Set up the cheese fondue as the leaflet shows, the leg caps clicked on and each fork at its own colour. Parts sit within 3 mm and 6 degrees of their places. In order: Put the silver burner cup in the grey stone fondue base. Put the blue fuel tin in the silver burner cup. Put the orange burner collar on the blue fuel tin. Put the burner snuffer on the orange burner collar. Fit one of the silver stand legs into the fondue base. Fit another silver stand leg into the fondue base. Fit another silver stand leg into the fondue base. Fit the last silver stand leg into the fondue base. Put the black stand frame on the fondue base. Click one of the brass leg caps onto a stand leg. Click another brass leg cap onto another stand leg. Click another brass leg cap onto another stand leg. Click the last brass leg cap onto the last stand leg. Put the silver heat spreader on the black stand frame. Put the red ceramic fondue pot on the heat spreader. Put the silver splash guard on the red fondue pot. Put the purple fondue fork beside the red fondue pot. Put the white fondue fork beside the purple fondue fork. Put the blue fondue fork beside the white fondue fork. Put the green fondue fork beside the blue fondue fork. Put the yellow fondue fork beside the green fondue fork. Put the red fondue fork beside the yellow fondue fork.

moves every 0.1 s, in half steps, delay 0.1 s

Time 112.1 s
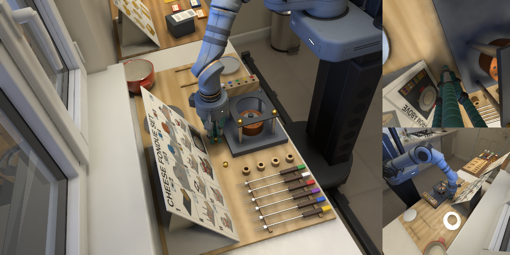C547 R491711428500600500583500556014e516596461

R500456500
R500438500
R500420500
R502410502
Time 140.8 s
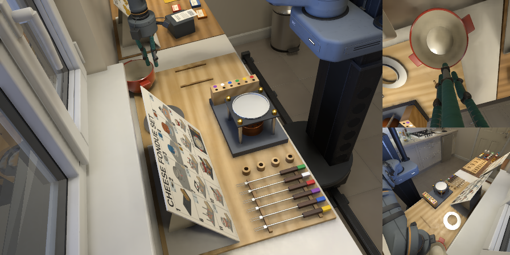C547 R434688518500600500436501577027e491599521

R496540498
R498548498
R500544500
R500532500
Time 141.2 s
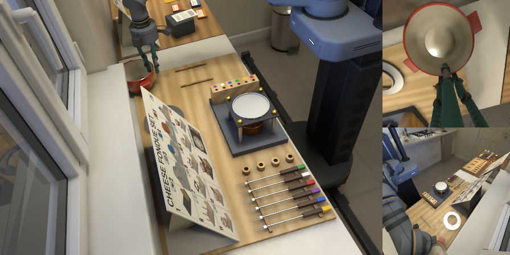C547 R434697518501600500436501577027e489603521

R500516500500500502500
R500504500
hold
hold
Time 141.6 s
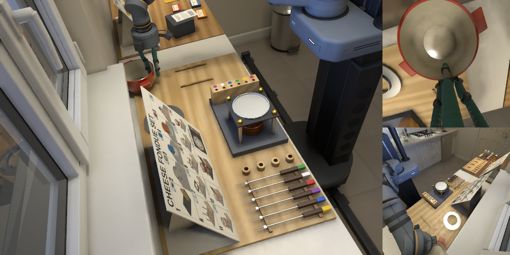C547 R434700518500600500436500577027e489605521

R500500500500500500473
hold
hold
hold
hold
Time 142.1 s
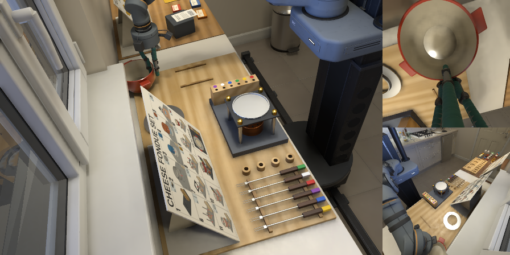C547 R434700518500600500436500577013e489605521

hold
hold
hold
hold
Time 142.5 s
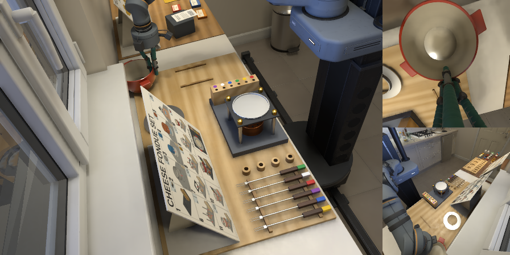C547 R434700518499600500436499577008e489605521

hold
R502496502e498508502
R502488502e500502502
R502474500e504492502
